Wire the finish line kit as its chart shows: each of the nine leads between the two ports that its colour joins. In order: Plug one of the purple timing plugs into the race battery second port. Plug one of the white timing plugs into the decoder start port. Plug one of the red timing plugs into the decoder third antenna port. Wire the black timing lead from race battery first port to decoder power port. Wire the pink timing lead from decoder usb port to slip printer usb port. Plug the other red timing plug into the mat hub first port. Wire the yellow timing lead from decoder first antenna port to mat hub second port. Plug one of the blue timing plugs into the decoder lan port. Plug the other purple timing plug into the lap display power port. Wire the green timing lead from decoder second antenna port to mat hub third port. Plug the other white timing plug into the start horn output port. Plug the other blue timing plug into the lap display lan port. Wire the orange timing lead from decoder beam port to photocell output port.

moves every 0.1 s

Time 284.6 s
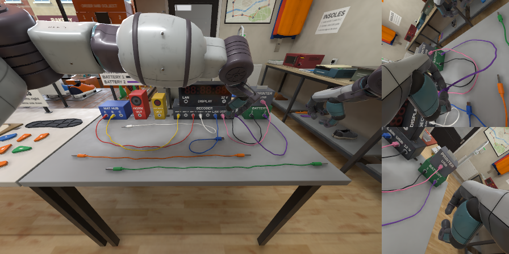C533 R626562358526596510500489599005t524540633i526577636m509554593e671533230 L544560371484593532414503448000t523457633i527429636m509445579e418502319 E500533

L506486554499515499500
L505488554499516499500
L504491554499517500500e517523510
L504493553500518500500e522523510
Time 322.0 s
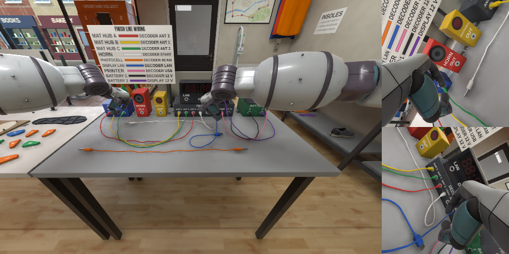C533 R530573391534591526461489591008t524538633i526579635m508554593e625515301 L405575408463590520476512404006t524461633i526423635m509446593e351516278 E500533

R517508491498517501500 L506508503499481499500
R516510491499517501500 L505509504499481499500
R515511492499518501500 L505510505498480499500
R514513492498518501500 L506511507498480499500e522497524
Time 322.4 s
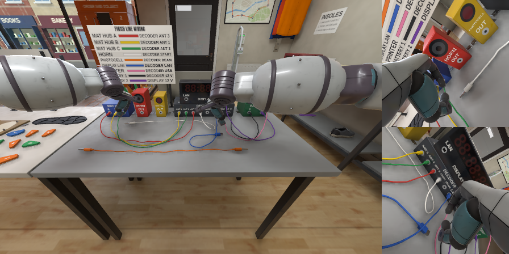C533 R537578387536592515486489598008t524538633i526579635m508554593e625516302 L407579409461592508504510401006t524461633i526423635m509446593e358516286 E500533

R513513492498517501500 L505512508499482499500e523497524
R512514493499512500500 L504514508499486499500
R509512493499506499500e501503500 L504513508499491499500
R505508495499502499500e502501499 L502508506500495500500
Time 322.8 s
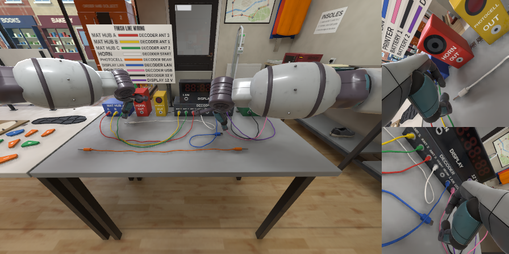C533 R541582384537592508500491600008t524538633i526579635m508554593e624517302 L409584412462593499522508403006t524461633i526423635m509446593e366515294 E500533

Re500500500 L501503502
hold
hold
hold
hold
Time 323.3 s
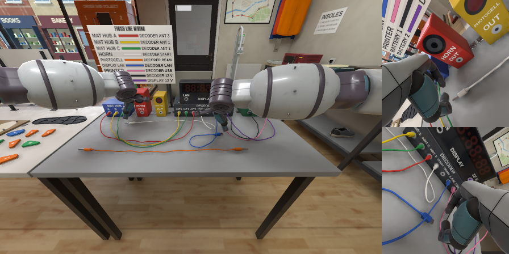C533 R542583384538592508500491600008t524538633i526579635m508554593e624518302 L409584412462592500523509403006t524461633i526423635m509446593e367516295 E500533

R501501501
R501502501 L500501501
hold
hold
